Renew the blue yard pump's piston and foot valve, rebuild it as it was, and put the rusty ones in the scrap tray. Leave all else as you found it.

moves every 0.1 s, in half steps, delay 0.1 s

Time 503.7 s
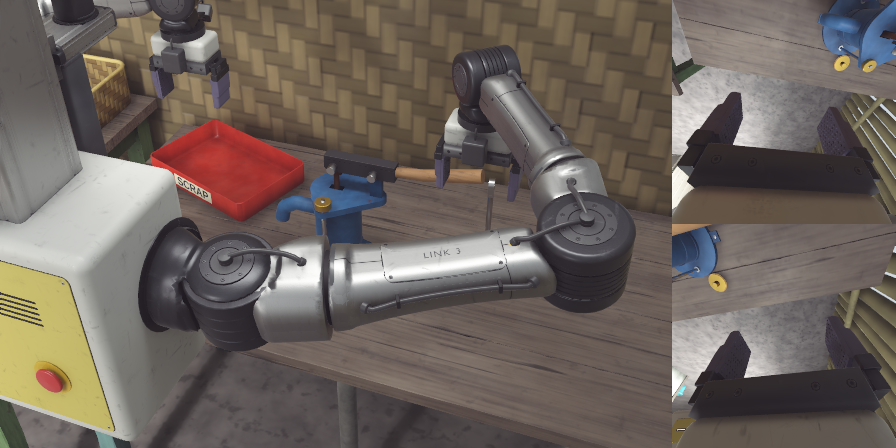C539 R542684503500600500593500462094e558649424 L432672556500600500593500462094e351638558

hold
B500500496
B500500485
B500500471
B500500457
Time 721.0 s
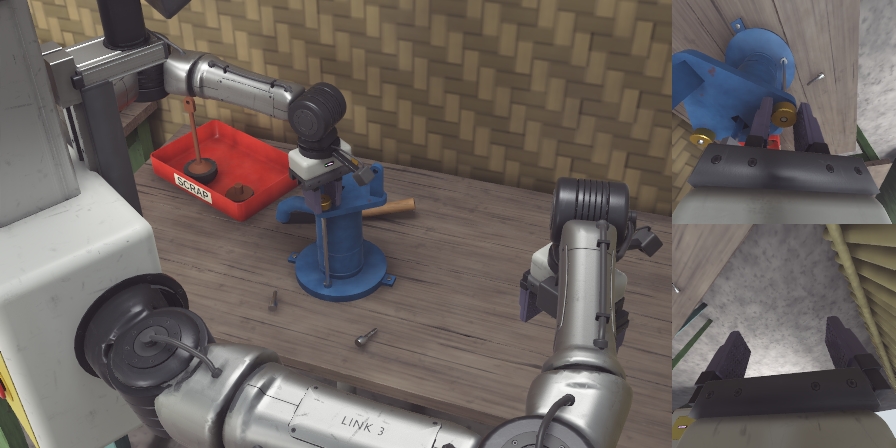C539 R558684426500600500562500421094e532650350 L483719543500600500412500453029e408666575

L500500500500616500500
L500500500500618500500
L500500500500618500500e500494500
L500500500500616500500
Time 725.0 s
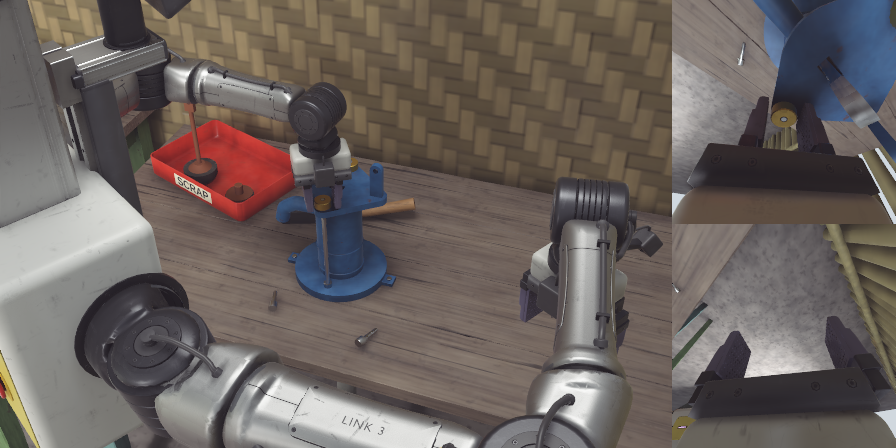C539 R558684426500600500562500421094e532650350 L483719543500600500596500528037e408670575

L500500500500432500500
L500500500500476500500
hold
hold
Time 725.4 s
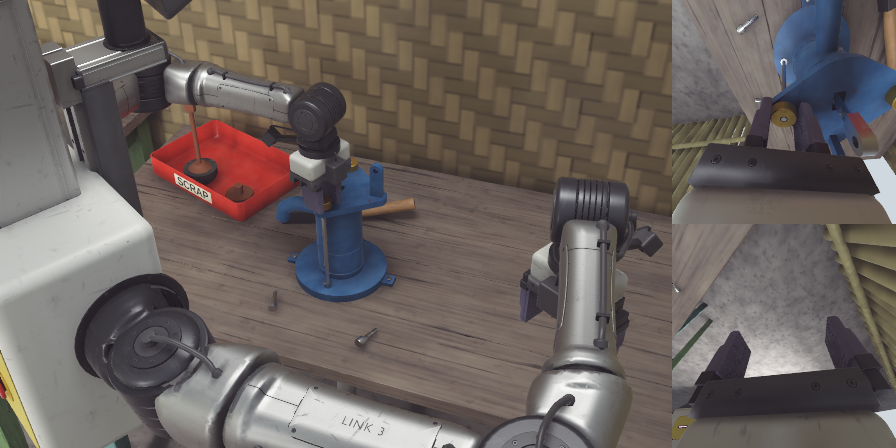C539 R558684426500600500562500421094e532650350 L483719543500600500569500573029e408672575

hold
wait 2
L500500500500550500500
L500500500500598500500e503492500
L500500500500614500500
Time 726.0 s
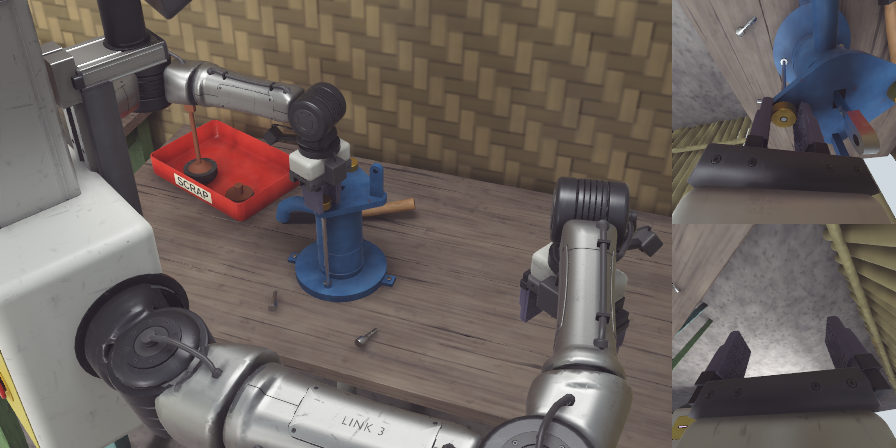C539 R558684426500600500562500421094e532650350 L483719543500600500579500561029e408672575

L500500500500616500500
L500500500500616500500e501486501
L500500500500616500500
L500500500500618500500
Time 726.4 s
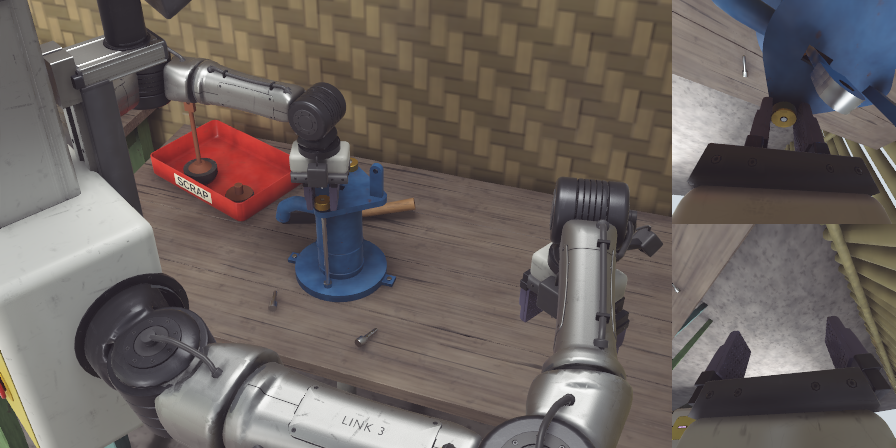C539 R558684426500600500562500421094e532650350 L483719543500600500598500479029e408669575

L500500500500618500500
L500500500500618500500
L500500500500616500500e503488500
L500500500500616500500
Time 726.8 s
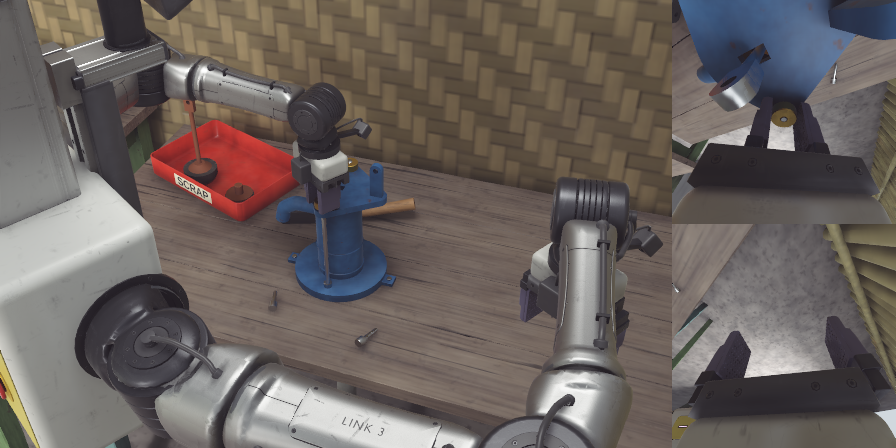C539 R558684426500600500562500421094e532650350 L483719543500600500545500411029e408669575

L500500500500616500500
L500500500500616500500
L500500500500616500500e503490500
L500500500500618500500
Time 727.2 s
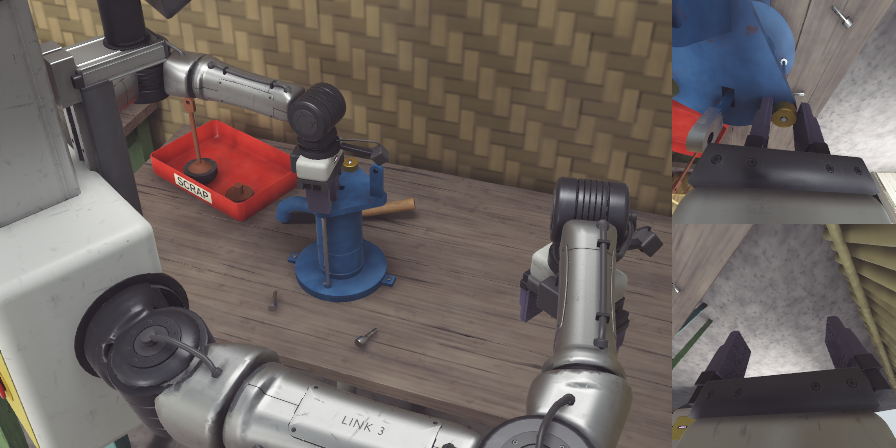C539 R558684426500600500562500421094e532650350 L483719543500600500460500408029e408667575

L500500500500616500500
L500500500500616500500
L500500500500616500500e503490500
L500500500500616500500
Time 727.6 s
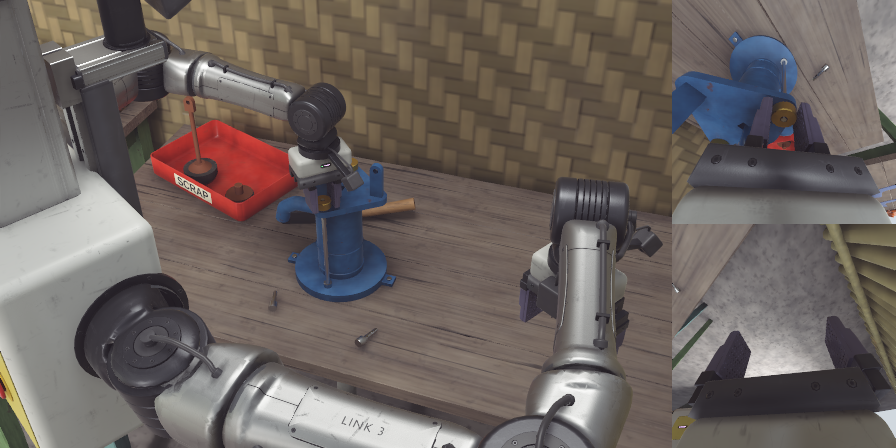C539 R558684426500600500562500421094e532650350 L483719543500600500404500473029e408666575

L500500500500618500500
L500500500500618500500
L500500500500616500500e500496500
L500500500500616500500
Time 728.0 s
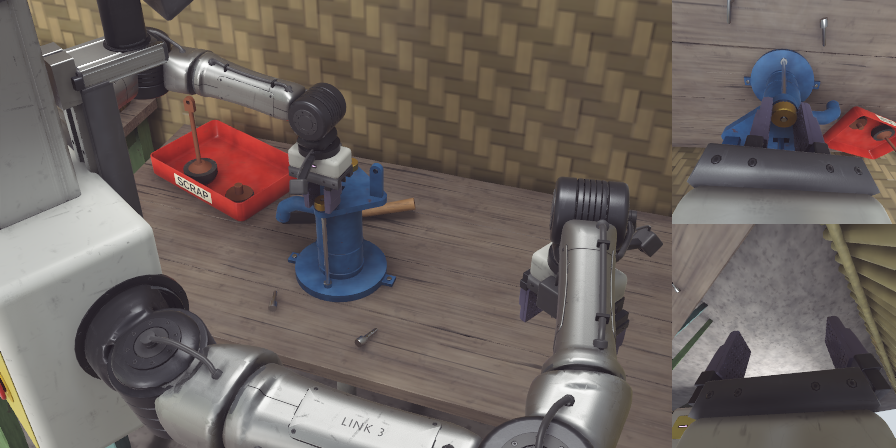C539 R558684426500600500562500421094e532650350 L483719543500600500419500558029e408665575

L500500500500616500500
L500500500500616500500e499490501
L500500500500610500510
L500500500500568500508
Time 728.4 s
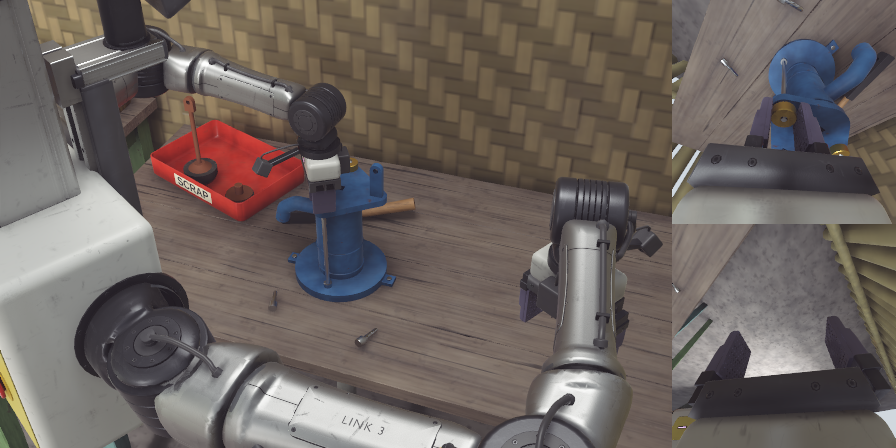C539 R558684426500600500562500421094e532650350 L483719543500600500493500600029e409663575

hold
hold
L500500500500500500500
hold
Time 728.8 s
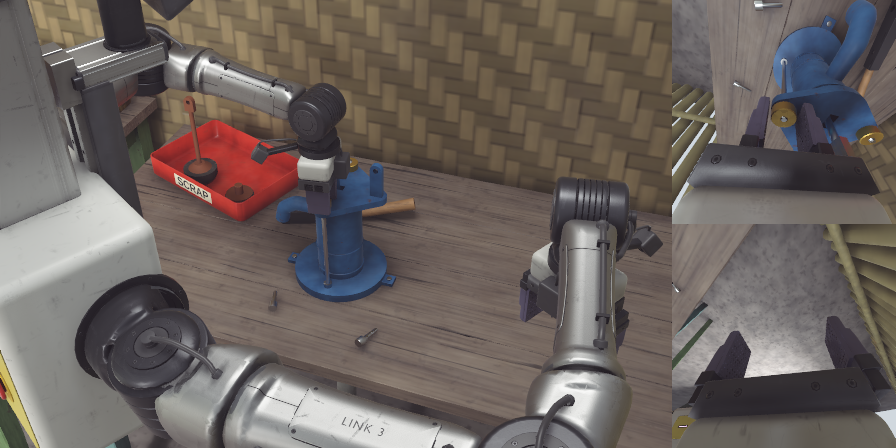C539 R558684426500600500562500421094e532650350 L483719543500600500523500597037e409663575

L500500500500492500500
L500500500500450500500
L500500500500406500500
L500500500500388500500e500498500
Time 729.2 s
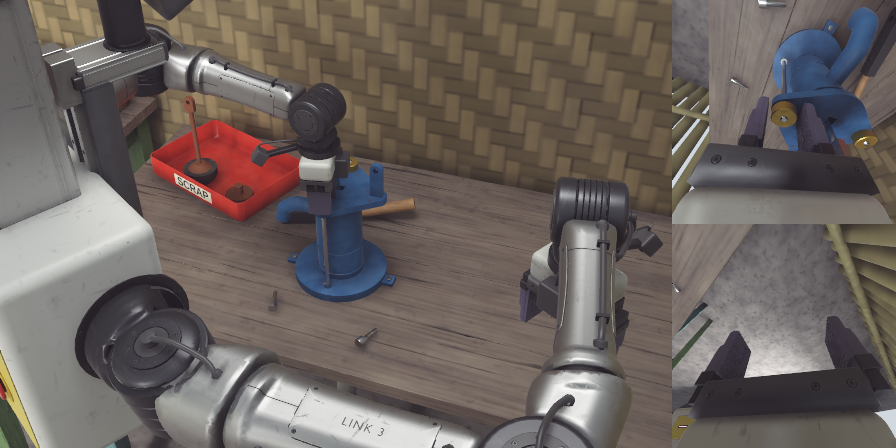C539 R558684426500600500562500421094e532650350 L483719543500600500508500600037e409664575

L500500500500384500500
L500500500500384500500
L500502500500382500500
L501500499500384500500
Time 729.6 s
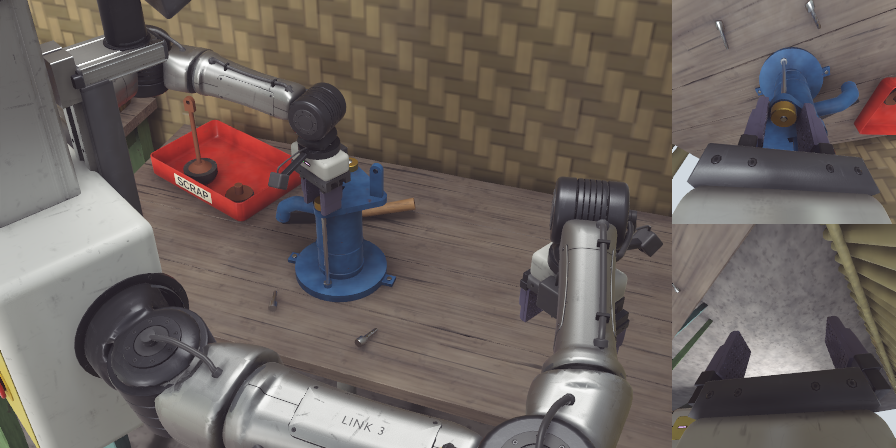C539 R558684426500600500562500421094e532650350 L483719543500600500429500570037e408664575

L501500499500384500500e504500498
L500500500500384500500
L500498500500382500500
L500500500500382500500
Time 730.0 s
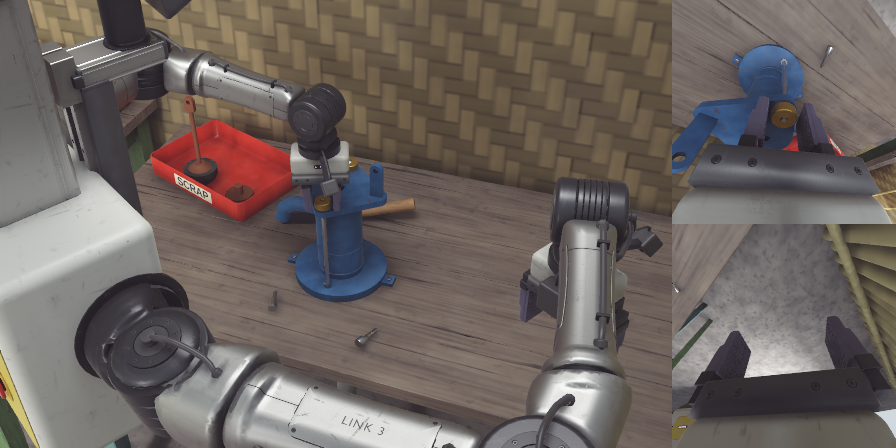C539 R558684426500600500562500421094e532650350 L483719543500600500401500490037e408665575

L500500500500384500500e500500500
L500500500500384500500
L501500501500384500500
L500502500499384501500
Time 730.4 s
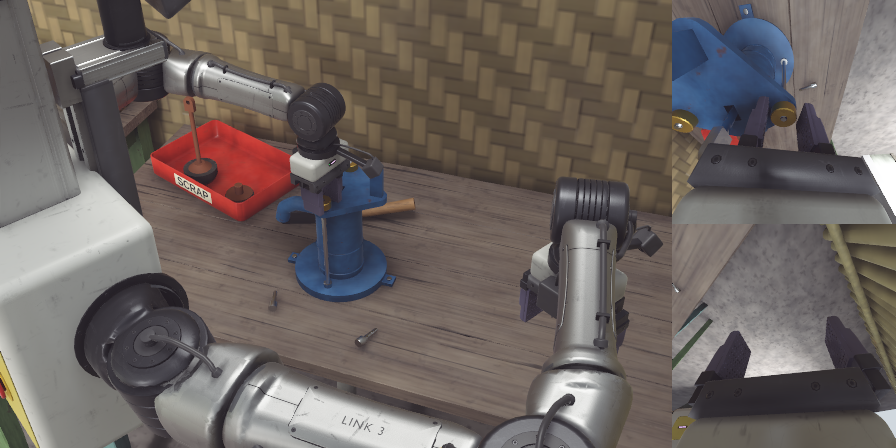C539 R558684426500600500562500421094e532650350 L483719543501600500445500416037e408666575

L500500500500384500500e500502500
L501500501500384500500
L500500503500382500500
L499500501500382500500
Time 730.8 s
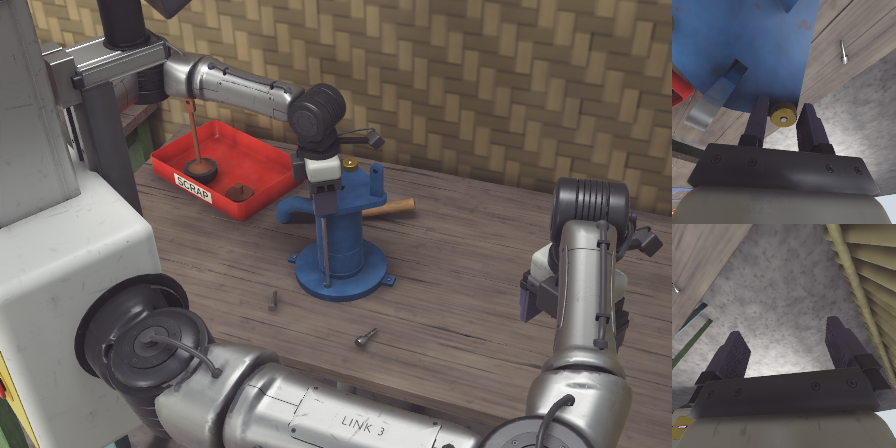C539 R558684426500600500562500421094e532650350 L483719543500600500530500405037e408668575

L499500499500384500500e500500500
L500500500500384500500
L500498500500384500500
L500500500500384500500
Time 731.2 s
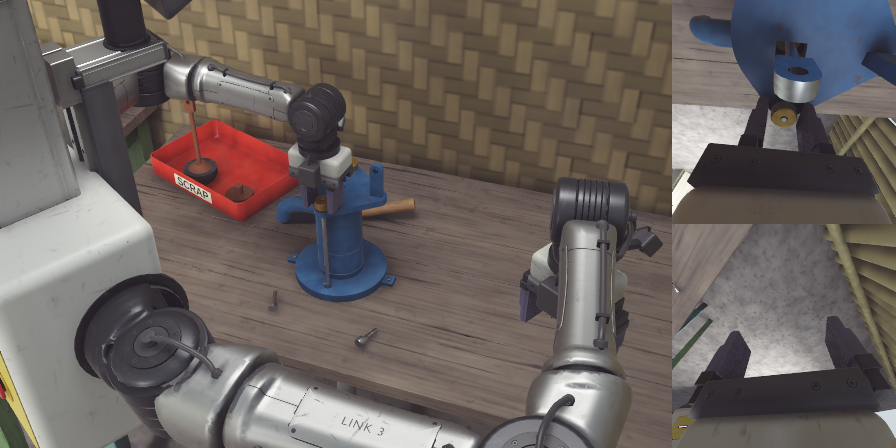C539 R558684426500600500562500421094e532650350 L483719543500600500593500463037e408669575

L500500500500384500500e501506499
L499500499500382500500
L499500499500390500482
L500502500500434500500
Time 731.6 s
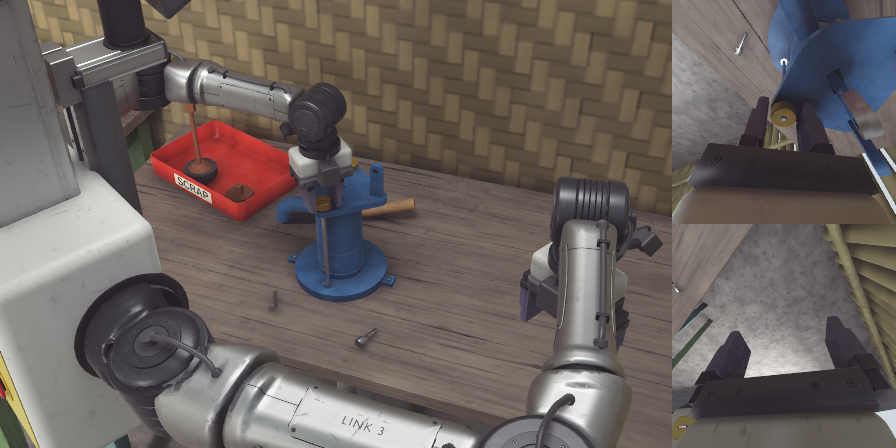C539 R558684426500600500562500421094e532650350 L483719543500600500587500549037e408671575

L500500500500478500500
hold
hold
hold
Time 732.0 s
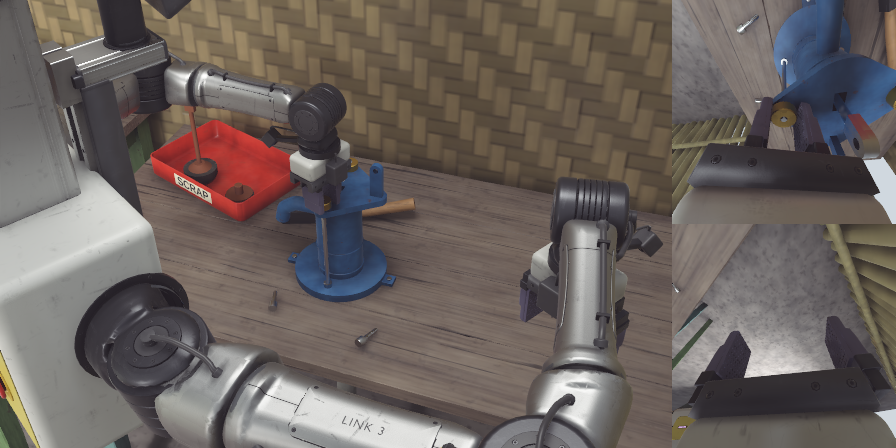C539 R558684426500600500562500421094e532650350 L483719543499600500569500572029e408672575

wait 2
L500500500500548500500e501488501
L500500500500598500500
L500500500500614500500
L500500500500616500500
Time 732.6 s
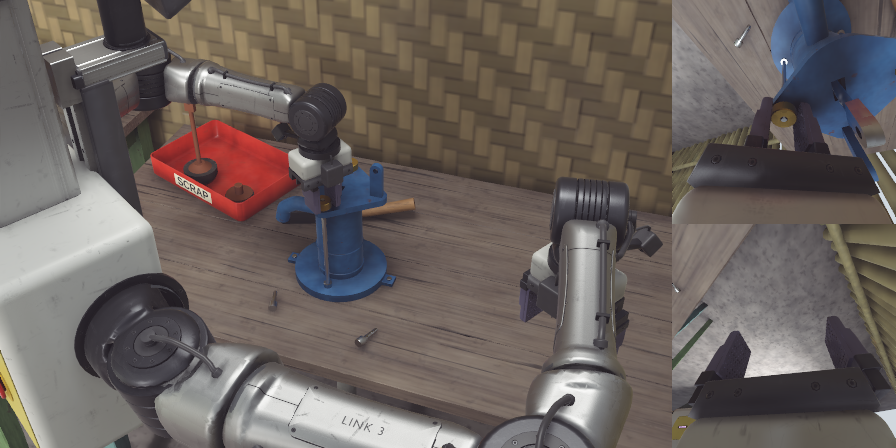C539 R558684426500600500562500421094e532650350 L483719543500600500590500543029e408671575

L500500500500618500500e499492501
L500500500500616500500
L500500500500616500500
L500500500500616500500e499492501
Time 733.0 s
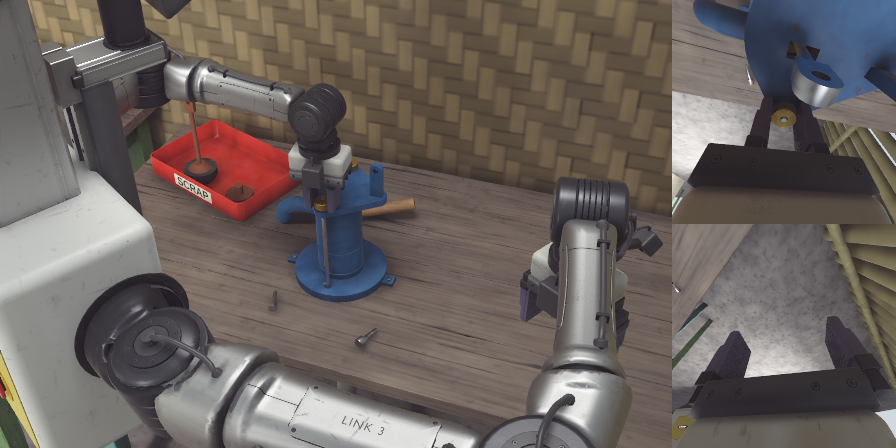C539 R558684426500600500562500421094e532650350 L483719543500600501591500458029e408669575

L500500500500616500500
L500500500500618500500
L500500500500618500500e503490500
L500500500500616500500
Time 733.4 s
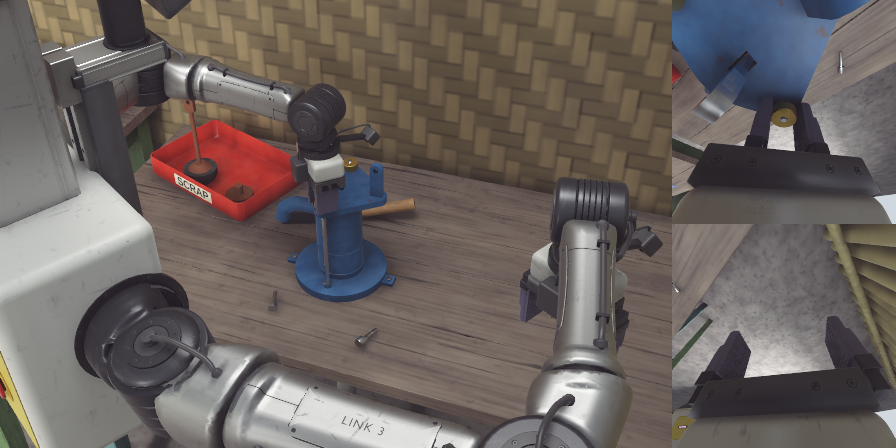C539 R558684426500600500562500421094e532650350 L483719543500600500524500403029e408668575

L500500500500616500500
L500500500500616500500
L500500500500616500500e503490500
L500500500500616500500
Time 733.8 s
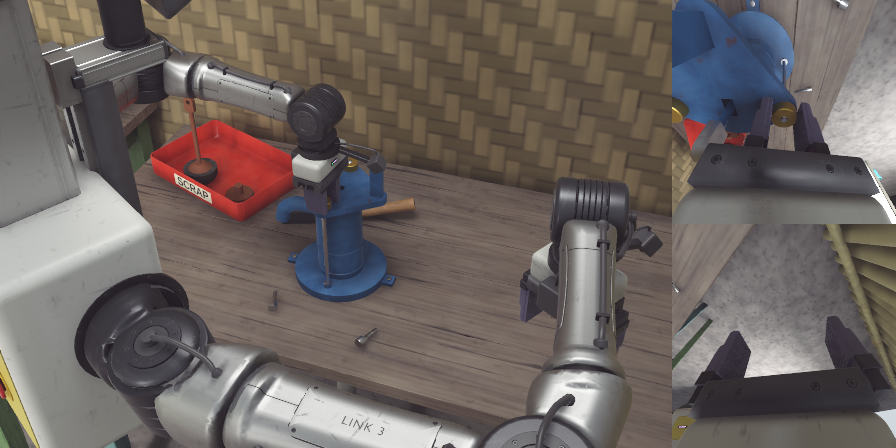C539 R558684426500600500562500421094e532650350 L483719543501600500440500420029e408667575

L500500500500618500500
L500500500500616500500
L500500500500616500500e503488500
L500500500500618500500
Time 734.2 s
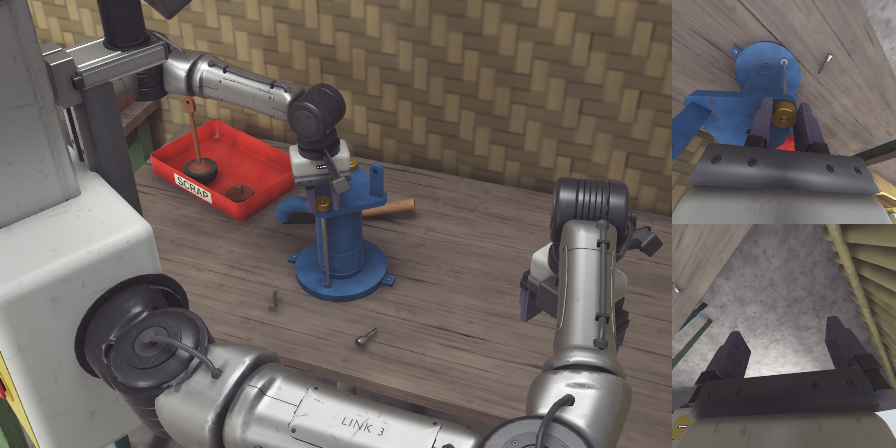C539 R558684426500600500562500421094e532650350 L483719543500600500400500495029e408666575

L500500500500616500500
L500500500500616500500
L500500500500616500500
L500500500500618500500e504494498
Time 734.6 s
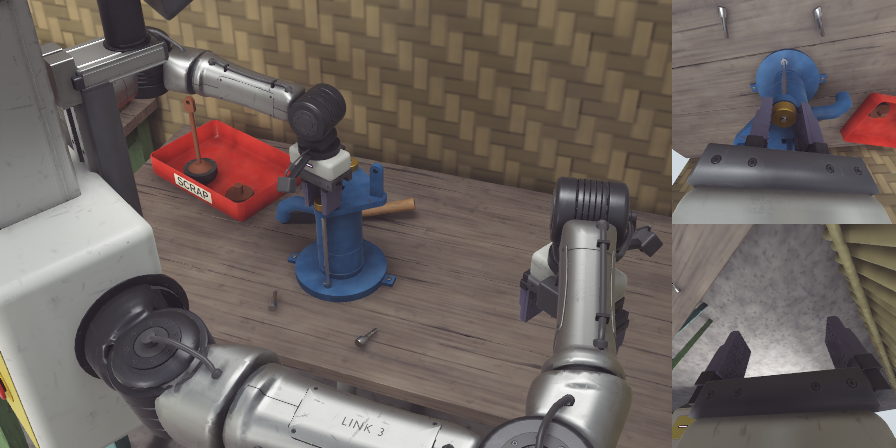C539 R558684426500600500562500421094e532650350 L483719543500600499433500574029e408665575

L500500500500618500500
L500500500500610500510
L500500500500566500508
L500500500500524500500
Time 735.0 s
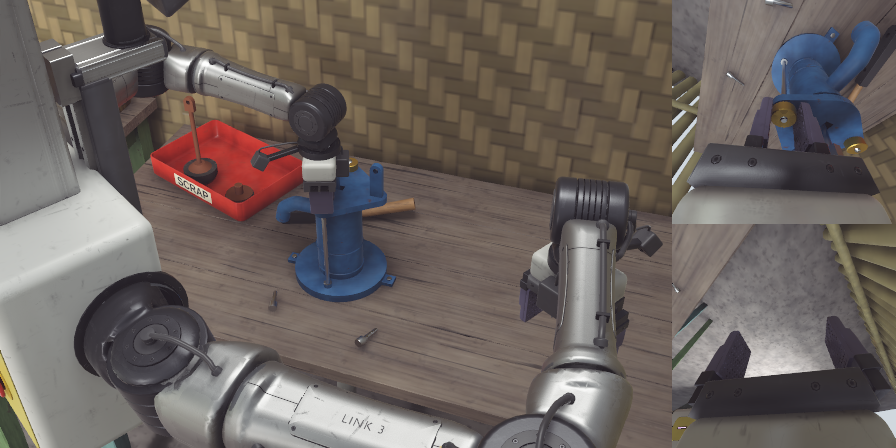C539 R558684426500600500562500421094e532650350 L483720543499600500513500599029e409664575

hold
hold
hold
hold
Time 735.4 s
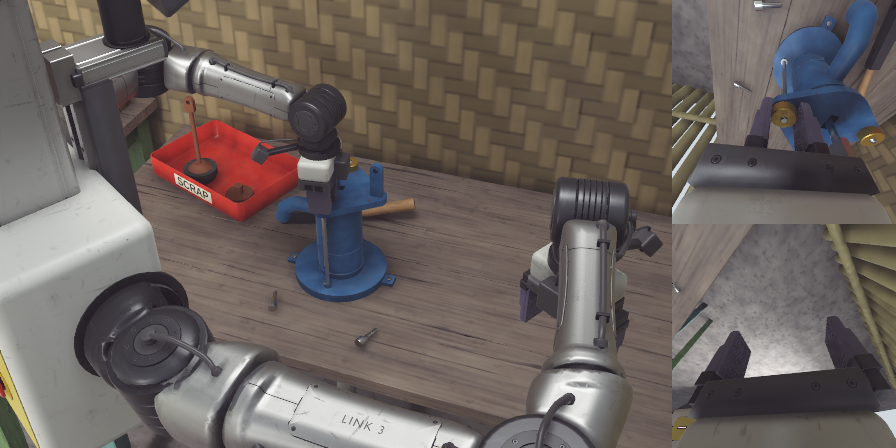C539 R558684426500600500562500421094e532650350 L483720543499600500524500597029e409664575

hold
L500498500500490500500
L500498500500450500500e499492501
L500500500500408500500
